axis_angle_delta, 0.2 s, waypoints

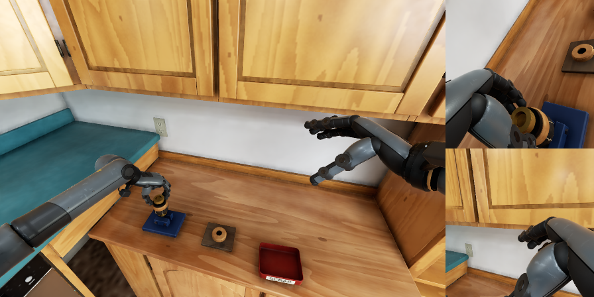R 478 -45 514, 19 75 -64, 92 9 38, 96, tips 17 -13 122, 29 106 123, 6 107 125, -18 107 121. L 538 421 156, 0 1 -100, -83 55 1, 39, tips 17 -19 124, 26 -75 125, 6 -74 124, -13 -40 66. Base. Camera 134 28 722, 79 26 -55, 31 -95 0

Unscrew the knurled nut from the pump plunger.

right position: 0.0 0.0 0.0
left position: 0.2 -0.1 0.2; rotation: -0.01 0.01 -1.00 26.6; gripper: 2.9; thumb: 0.0 -0.6 0.0; index: -0.1 0.6 0.0; middle: 0.0 0.5 0.1; ring: 0.0 0.0 0.1
base: 0.0 0.0 0.0
